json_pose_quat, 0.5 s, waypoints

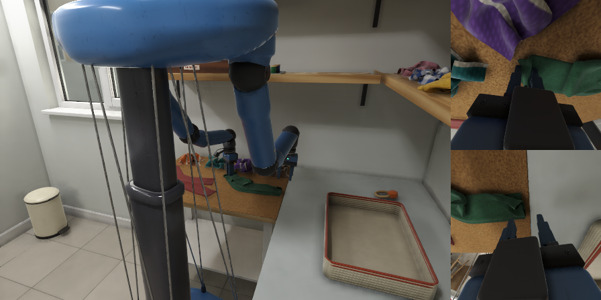R 538 -185 872, -2 7 -100, 30 -95 -7, 45. L 594 157 794, -2 -3 -100, -58 -81 3, 22. Base. Camera -633 -570 1460, 80 49 -35, 52 -85 -2
{"right": {"position": [0.538, -0.185, 0.872], "rotation": [0.035, -0.988, -0.152, 0.005], "gripper": 0.045}, "left": {"position": [0.594, 0.157, 0.794], "rotation": [0.015, 0.952, -0.306, -0.004], "gripper": 0.022}, "base": [0.000, 0.000, 0.000]}

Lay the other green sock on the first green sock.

{"right": {"position": [0.538, -0.186, 0.872]}, "left": {"position": [0.590, 0.152, 0.790], "rotation": [0.013, 0.951, -0.309, -0.006], "gripper": 0.007}}
